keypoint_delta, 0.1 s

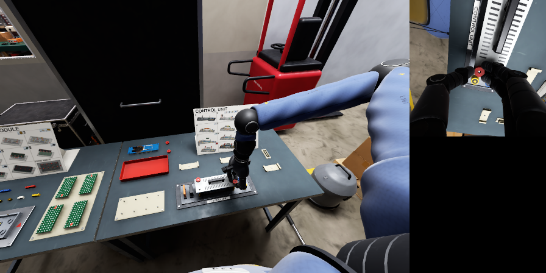R 150 672 391, 1 100 0, -34 0 94, 13, tips 0 -18 177, 15 17 179, -15 18 179. Base. Head -12 43. Camera 775, 0 68 73, 100 0 0

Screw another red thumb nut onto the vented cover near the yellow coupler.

R500495500514501503486501498t500497500i500503500m500503500 B500500500 E499500
